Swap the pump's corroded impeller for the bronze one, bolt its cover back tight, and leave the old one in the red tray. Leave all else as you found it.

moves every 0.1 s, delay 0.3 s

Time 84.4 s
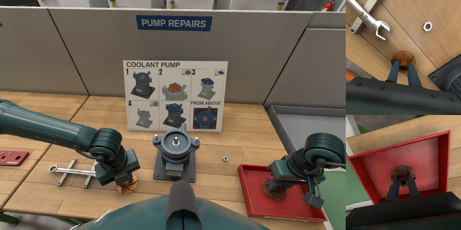C544 R583625297500600500400500508022e633540249 L461628302500600500588500548023e394538298 E503545

R500502500500500500518 L500491500
L500479500
L501465501500502500500e493480494
Re500498501 L502455501500504500500e494473493
L506449502500507500500e499470495
R500497500 L511448505500511500500e503471498
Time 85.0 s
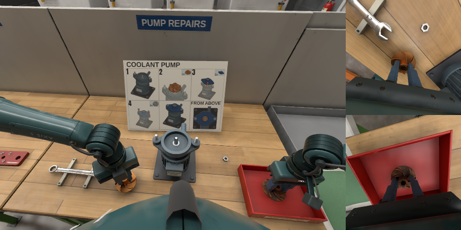C544 R583626296500600500400500508037e633540249 L461622302500600500588500548023e393536298 E503545

R500490500 L516449508500513500500e510473502
R499480501 L521451510500514500500e516475506
R494471505500498500500 L528457513500514500500e525478512
R487468512500494500500 L535465516500514500500e532479516
R474479523500489500500 L542478520500514500500
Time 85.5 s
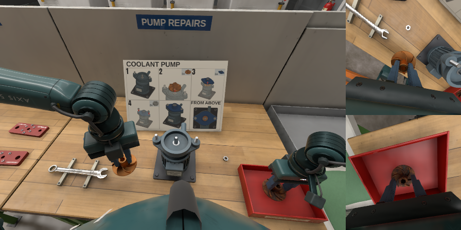C544 R583622297500600500400500508040e633539249 L467594305500600500595500532023e393521296 E503545

R462495533500485500500 L548490522500514500500
R456503537499483500500 L550498523500513500500
R456504537500482500497 L548501523500513499500
R457506537500482501500e465499553 L539502518500511499500
R459511534500482501500 L528504513501507499500
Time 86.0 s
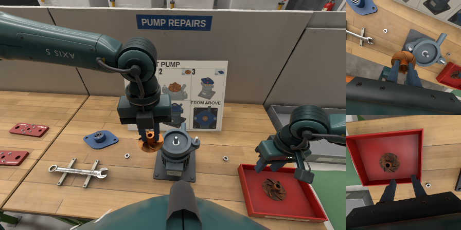C544 R570613308500600500401500490040e630536261 L489581314499600499600501506023e412512305 E503545

R471517524501485501500 L514504507501503499500
R486521512501489500500
R496515503501494500500
L500499500
R501501500
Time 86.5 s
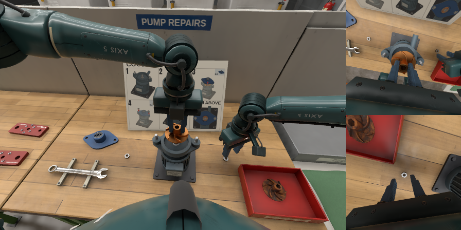C544 R551619323500600499408500460037e612537287 L504583321500600500600500492023e430515312 E503545

hold
L500500500
L499503500500501500500
L499507500
L499509500
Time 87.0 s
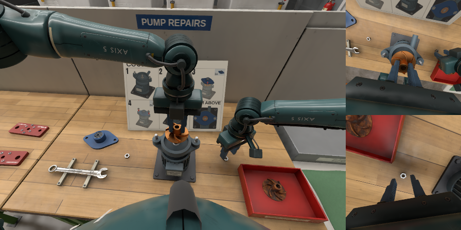C544 R550621324500600500410500457037e611539289 L504583321500600500600500492023e429515312 E503545

L499510500
L500510500
L500509500
L500510500
L500512500
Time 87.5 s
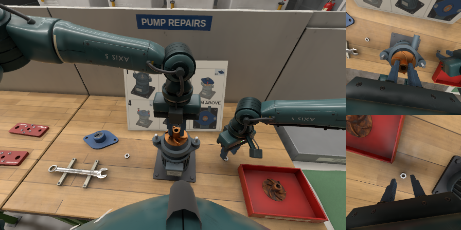C544 R550621324500600500410500457037e611539289 L504587321500600500600500491023e429517312 E503545

L500513501
L500511501
L500507501
L500504501
hold
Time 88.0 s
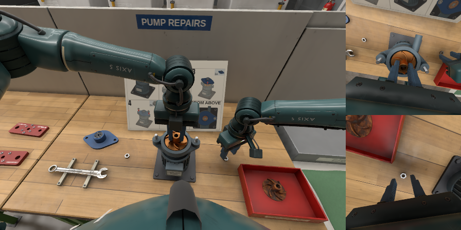C544 R550621324500600500410500457037e611539289 L504593321500600500600500491023e430520313 E503545

hold
L500503501500500500518
hold
hold
hold
hold
